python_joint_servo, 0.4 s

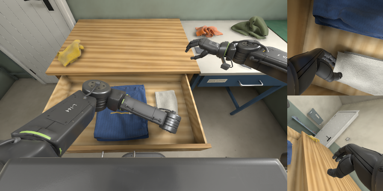R joints 89 67 -101 93 -10 29 92, 583 -228 291, 35 50 -79, 45 65 62, 32, tips 12 17 105, 18 61 105, 4 61 105, -10 62 102, -23 63 92. L joints 63 -2 -109 102 40 -78 -95, 350 -137 50, 72 -42 -55, 48 -28 83, 26, tips 12 -20 105, 17 -59 105, 3 -59 105, -11 -59 102, -23 -60 92. Torso joints 661. Base. Head 0 57. Camera 123 -2 636, 54 0 -84, 0 -100 0
right.servo_j([1.559, 1.171, -1.768, 1.616, -0.178, 0.501, 1.608])
right.gripper.move(0.032)
right.move_thumb(0.012, 0.017, 0.105)
right.move_index(0.018, 0.061, 0.105)
right.move_middle(0.004, 0.061, 0.105)
right.move_ring(-0.010, 0.062, 0.102)
right.move_little(-0.023, 0.063, 0.092)
left.servo_j([1.108, -0.028, -1.899, 1.786, 0.695, -1.354, -1.660])
left.gripper.move(0.026)
left.move_thumb(0.012, -0.020, 0.105)
left.move_index(0.017, -0.059, 0.105)
left.move_middle(0.003, -0.059, 0.105)
left.move_ring(-0.011, -0.059, 0.102)
left.move_little(-0.023, -0.060, 0.092)
torso.move(0.661)
base.move(0.000, 0.000, 0.000)
head.move(0.000, 1.001)

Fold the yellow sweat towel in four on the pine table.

right.move_thumb(0.013, 0.017, 0.105)
right.move_index(0.018, 0.062, 0.106)
right.move_middle(0.004, 0.062, 0.105)
right.move_ring(-0.010, 0.061, 0.102)
right.move_little(-0.023, 0.063, 0.091)
left.servo_j([1.103, -0.034, -1.887, 1.840, 0.762, -1.416, -1.641])
left.move_little(-0.023, -0.061, 0.092)
